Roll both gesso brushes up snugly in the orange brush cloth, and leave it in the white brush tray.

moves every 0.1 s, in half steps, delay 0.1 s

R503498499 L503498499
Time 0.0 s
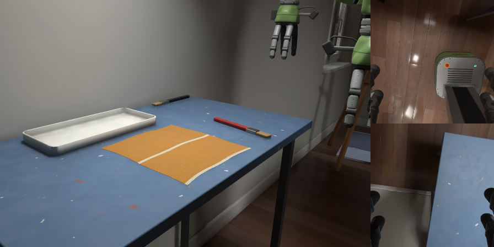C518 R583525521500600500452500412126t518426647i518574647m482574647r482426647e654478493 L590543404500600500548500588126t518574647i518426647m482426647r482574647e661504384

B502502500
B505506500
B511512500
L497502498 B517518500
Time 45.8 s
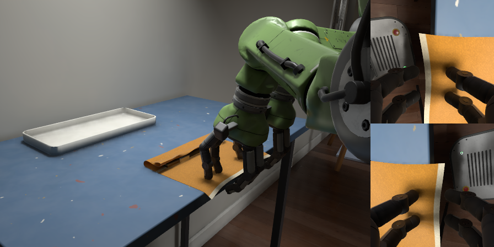C518 R543573414478596518576528441032t518476647i518524646m482524647r482475647e616508450 L523573389477596517424472559032t518524646i518476646m482476647r482524647e543513304

R502512497528500536500r500503500 L503512495530502536500
R501510498523500532500 L501510498526502531500
R501508498517500523500 L501508498518500521500
R501504498510500515500 L503504499511500513500
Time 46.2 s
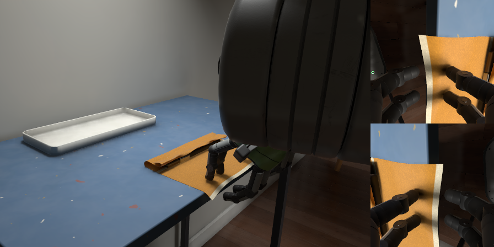C518 R542575414455582536564558450032t518476647i518524646m482524647r482477647e601510462 L523575389455582535436443551032t518524646i518476646m482476647r482523647e521509298

R503502499 L503502499506500506500
Rr500500499
Rr500499500 Lr500501500
hold
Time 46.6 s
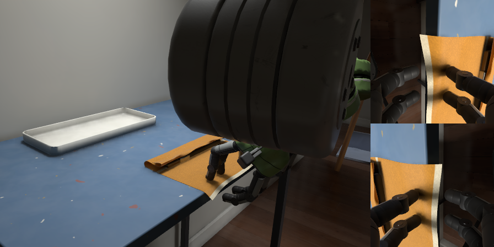C518 R543575414451579538562562451032t518476647i518524646m482524647r482477647e597511462 L523575389452579538438438548032t518524646i518476646m482476647r482523647e515509301

hold
hold
L499500502
hold
hold
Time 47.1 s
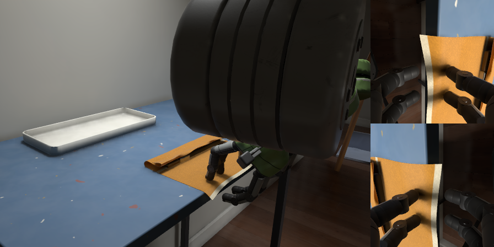C518 R543575414452579538562561451032t518476647i518524646m482524647r482476647e597511462 L523576389452579538438439548032t518524646i518476646m482476647r482523647e515509300

L502500501
hold
hold
R499498502t500505500i500496500m500495500r500505500 L499498502t500495500i500504500m500506499r500495500
R498496503
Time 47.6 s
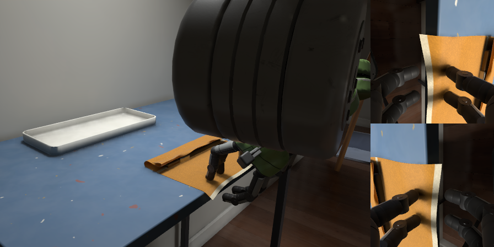C518 R543575414452579538562561451032t518476647i518524646m482524647r482476647e597511462 L523576389452579538438439548032t518524646i518476646m482476647r482523647e515509301

R496496503t500505500i500496500m500495500r500506500 L496496503i500504500m500506500r500495500
R496496503t500506500i500496500m500495500r500506500 L496496503t500495500i500504500m500505500r500494500
R499496502t500506500i500496500m500495500r500506500 Lt500495500i500504500m500504500r500494500
R500496500t500506500i500496501m500495500r500506500 L499496502t500495500i500504500m500505500r500494500
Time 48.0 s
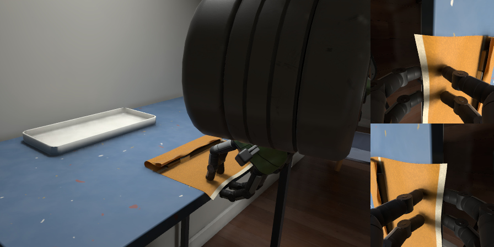C518 R542574415452579538562561451021t518482647i518519646m482518647r482482647e598510462 L522575390452579538438438548021t518518647i518481646m482483647r482518647e517509300

R503494499t500506499i500496500m500495500r500506499 L500494500t500495500i500504500m500505500r500494499
R503492499t500507499i500495500m500495500r500507499 L502494497t500495500i500504500m500505500r500493499
R503492499t500506500i500494500m500495500r500506500 L504492497t500495500i500504501m500505500r500494500
R503490499t500505500i500495500m500495500r500505500 L503490499t500495500i500504500m500506500r500495500
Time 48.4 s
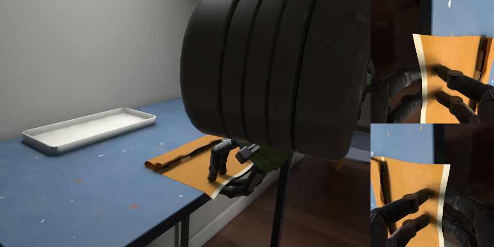C518 R542573415452579538562561451010t518489647i518515647m482513647r482488647e598510462 L522574389452579538438439548012t518513647i518485646m482487647r482513647e516509300

R500488500t500505500i500495500m500495500r500505500 L503488499t500495500i500505500m500506500r500495500
R497488501t500505500i500495500m500494500r500506500 L502488501t500495500i500506500m500500499r500494500
R497490501t500505500i500495500m500499499r500505500 L498488503t500495500i500505500m500499499r500495500
R496490503t500506500i500494500r500505500 L494488506t500495500i500505500r500494500
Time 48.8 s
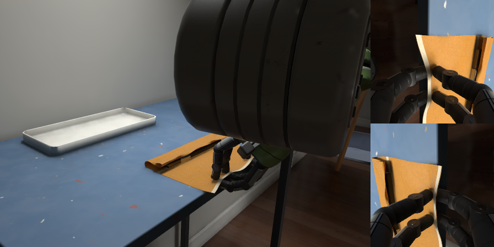C518 R542571414452579538562561451000t518494647i518510648m482511648r482495647e598510462 L523571389452579538438438548000t518506647i518490647m482491647r482507647e516509300

R492482507t500505498i500492497m500490496r500506497 L491480508t500494500i500502500r500494500
R486472513500500500500t500507496i500486494m500485495r500510495 L485472510t500496498i500510496m500507498r500493497
R479464518496500495500t500508496i500484493m500484495r500511495 L479464516495500497500t500494497i500516494m500513496r500490495
R476460518493500492500t500509496i500483493m500484494r500513494e550498489 L478460519492500491500t500493496i500518493m500515495r500488494
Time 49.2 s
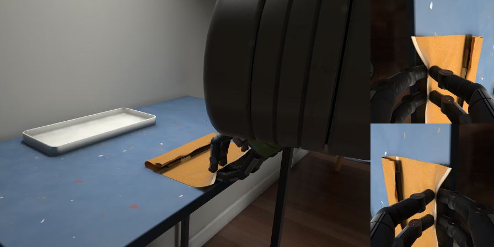C518 R540566416452579537563561451000t518496647i518511649m482509648r482495647e600508463 L520567391452579537437439549000t518503647i518488649m482488647r482503648e519508298

R481464517494500490500t500510495i500482492m500483493r500515493e544504483 L480464519493500492500t500491496i500518492m500516494r500486493
R487474511495500493500t500511495i500481491m500482492r500517492e530504483 L484472512496500495500t500490495i500519491m500516493r500485492
R493486505t500512494i500479490m500481491r500518491e515500490 L492484507t500489495i500520491m500517493r500484492
Ri500478489m500479490r500519490e504500497 Lt500488494i500521490m500519492r500482491
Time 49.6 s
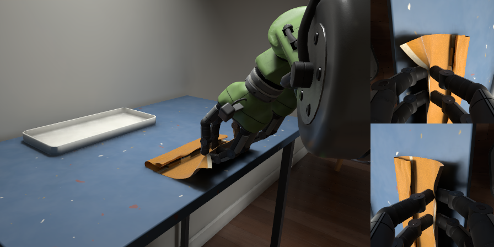C518 R537560419457584534566554448000t518496647i518511649m482509648r482495648e609508459 L517560394456583534434445551000t519503647i518489648m482490647r482504647e532510297

R497500501t500514493i500477488m500478489r500521489 Lt500487494i500523489m500520491r500481490
Ri500475487m500477488r500522488 Lt500487493i500524488m500521490r500479489
Rt500515492i500474487m500476488r500523488 Lt500486493i500525488m500522489r500478488
Rt500516492i500473486m500474487r500524487 Lt500485492i500526487m500523488r500477487
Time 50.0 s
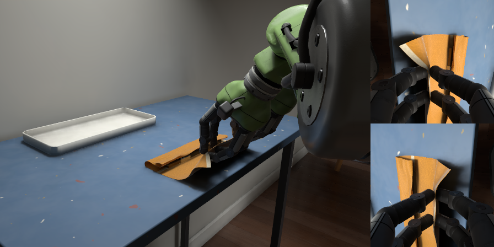C518 R536560419457584534566554448000t518496647i518511649m482509648r482495648e610508459 L516560394456583534434445551000t519503647i518489648m482490647r482504648e533510297

Rt500517491i500472485m500474486r500525486 Li500527486m500524488r500476486
L500500500499500497500
Lt500484492
L500498500500500500500
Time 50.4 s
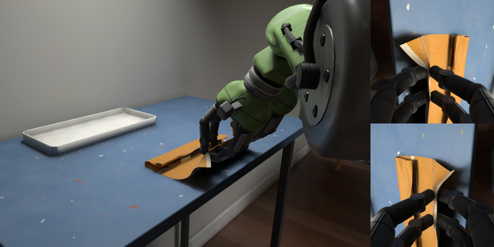C518 R536560419457584534566554448000t518497647i518511649m482509648r482495647e609508459 L516560394457584533434445551000t519503647i518489648m482491647r482504648e533510297

hold
L500500500
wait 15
R499496502 L499498502498500499500
R488484509495500493500 L488484509495500493500
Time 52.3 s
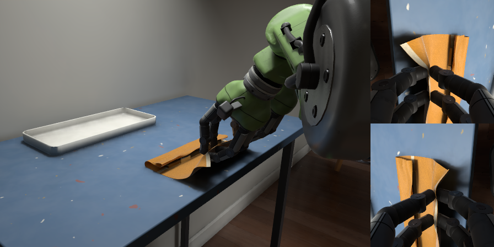C518 R536560419457584534566554448000t518497647i518511649m482509648r482495647e609508459 L516560394457584533434445551000t519503647i518489648m482491647r482504648e533510297

R472468521488500484500 L472468521488500484500
R456460533482500479500 L458460534482500479500
R446460543482500476500 L446460543481500478500
R434468552481500473500 L434470552478500474500
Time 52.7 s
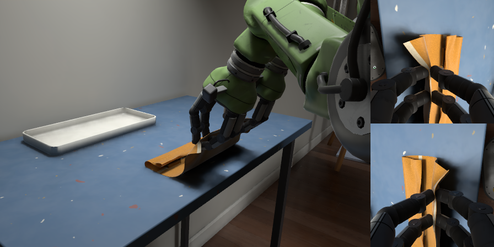C518 R532556422464589529570546445000t518497647i518511649m482509648r482495647e616508448 L512556397464589528430454554000t519503647i518489648m482491647r482504648e544513307

R422486561477500471500 L422486561476500470500
R414506566476500470500 L415506565477500468500
R415530565479500472500 L417528561477500471500
R429546556483500477500 L429546552483502477500
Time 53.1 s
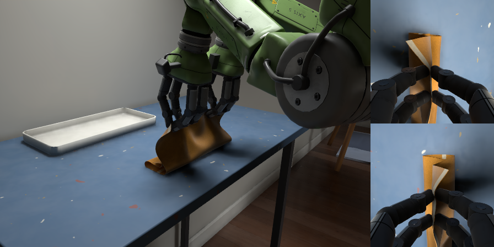C518 R516552434486598511577518439000t518497647i518511649m482509648r482495647e599511428 L497552410485598511422482560000t519503647i518489648m482491647r482504648e540516339

R448554544488500484500 L447554541488502484500
R464550530493500492500 L465552529492500491500
R479540518497500496500 L481542517
R491524508 L492526507498500499500
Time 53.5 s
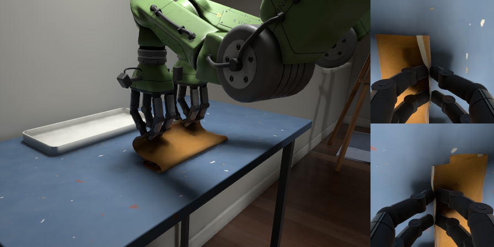C518 R504562444500600500579501438000t518497647i518511649m482509648r482495647e579512429 L484562420499600501421499561000t519503647i518489648m482491647r482504648e528515357

R499510502i500473486 L499512502
hold
hold
hold
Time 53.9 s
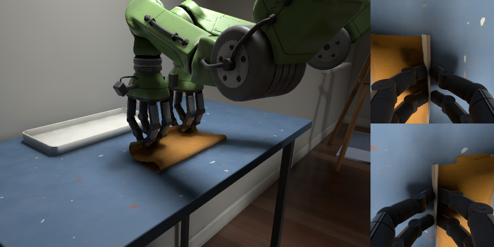C518 R502565446500600500579500438000t518497647i518511648m482509648r482496647e577513430 L482566421500600500421500561000t519503647i518489648m482491647r482504648e526515359

hold
hold
L504498497
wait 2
L501500498
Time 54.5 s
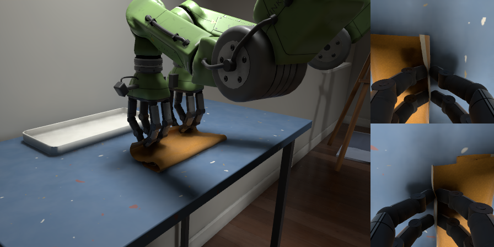C518 R502565446500600500579500438000t518497647i518511648m482509648r482496647e577513430 L483566421500600500421500561000t519503647i518489648m482491647r482504648e527515358

Rt500516491
hold
hold
hold
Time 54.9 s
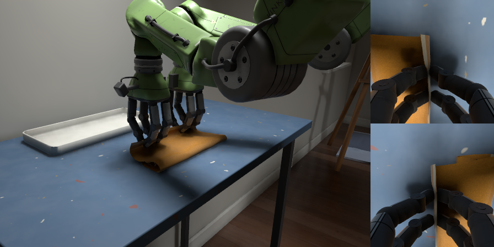C518 R502565446500600500579500438000t518497647i518511648m482509648r482496647e577513430 L483566420500600500421500561000t519503647i518489648m482491647r482504648e527515358

hold
hold
hold
hold
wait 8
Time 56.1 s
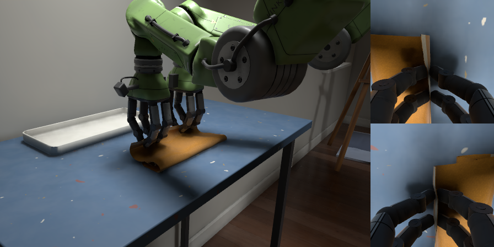C518 R502565446500600500579500438000t519497646i518511649m482509648r482496647e577513430 L483566420500600500421500561000t519503647i518489648m482491647r482504648e527515358

hold
hold
hold
hold
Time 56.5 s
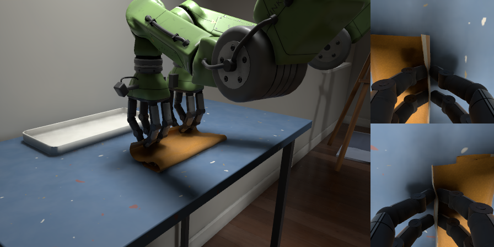C518 R502565446500600500579500438000t519497646i518511649m482509648r482496647e577513430 L483566420500600500421500561000t519503647i518489648m482491647r482504648e527515358

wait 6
R501498498 L503498499
Rt500506496i500481490m500482490r500514492 L503496499t500493495i500518490m500515492r500485491
Rt500485501i500504497m500506497r500490499 Lt500515500i500495497m500493498r500510498
Rt500472501i500524498m500526498r500470500 Lt500527501i500476499m500474500r500531500
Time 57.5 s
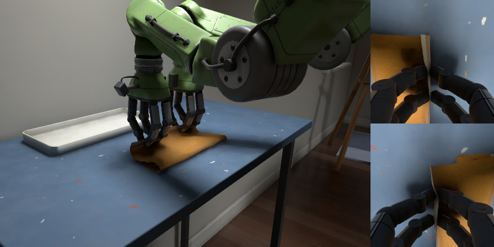C518 R502565446500600500579500438000t519497646i518511649m482509648r482495647e577513430 L483565421500600500421500561000t519503646i518490648m482491647r482505647e527515358

R503496499t500466501i500530499m500531499r500465500 L501498498t500532500i500470499m500469500r500535499
R503494499t500474499m500527500r500471500 L502494497t500526500r500530500
R508478493t500487499i500513499m500513499r500486499 L508478493t500513499m500488499r500514499
R518464485m500504500r500495500 L518464485i500496500m500496500
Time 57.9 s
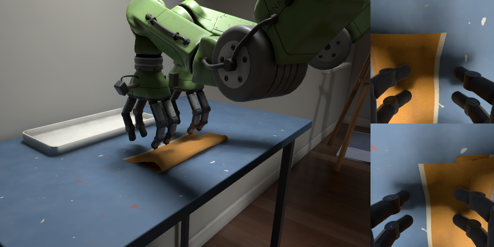C518 R503565446500600500579500438059t519463646i518537647m482537646r482463646e577513430 L483565420500600500421500561057t519537647i518463646m482463647r482537646e527515358

R538470469 L540470470
R557486456 L557488456
R553498459 L553498459
R537502471i500499500 L537502471
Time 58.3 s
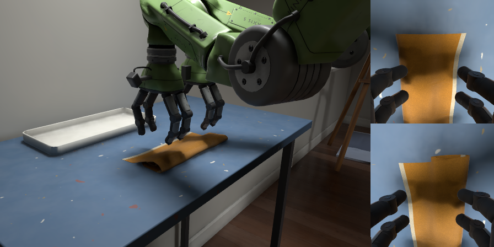C518 R511560439499600501579501438063t519461646i518540646m482539647r482460647e585511428 L492560414500600500421500561062t519539647i518461647m482461647r482539646e532515352

R520502486 L517502487
L505502496
hold
hold
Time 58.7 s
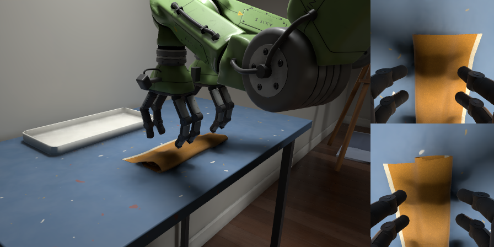C518 R515560436500600500579501438063t519461646i518539646m482539647r482460647e590512427 L495560411500600500421500561062t519539647i518461647m482461647r482539646e535515347

R502514497 L503514499
R505530496 L504530497
R507540495 L505540496
R505542496498500499500 L504540497
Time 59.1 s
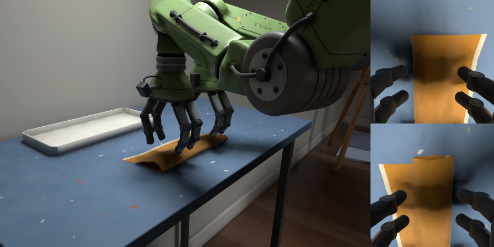C518 R515564436500600500579500438062t519461646i518539646m482539647r482460647e590513427 L495564411500600500421500561062t519539647i518461647m482461647r482539646e535516347

R504538497 L504536497
R503528499 L504528497
R501514498 L503516499
hold
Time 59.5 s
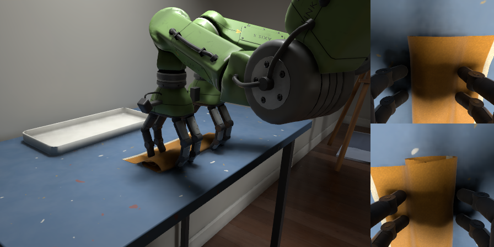C518 R515571436501600500579499438062t519461646i518539646m482539647r482461646e591515427 L496571411500600500421500561062t519539647i518461647m482460647r482539646e536519346

R504502497 Lm500501500
Lr500500501
Rt500503500i500497500m500497500r500503500 L501502498t500497500i500503500m500503500r500497500
Rt500505500i500495500m500495500r500505500 Lt500495500i500505500m500505500r500495500
R500502500 L500502500
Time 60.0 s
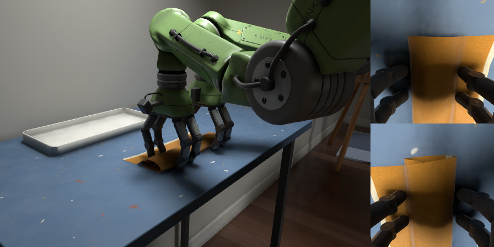C518 R515571435500600500579500438062t519461646i518539646m482539647r482460646e591515427 L496571411500600500421500561061t519539647i518462647m482461647r482539646e536519346

Rt500505500i500495500m500495500r500505500 Lt500495500i500505500m500505500r500495500
R500502500t500505500i500495500m500495500r500505500 L498502499t500495500i500505500m500505500r500495500
R500502500i500495500m500495500 L498502499t500495500i500505500m500505500r500495500
R499502502t500505500i500495500m500495500r500505500 Lt500495500i500505500m500505500r500495500
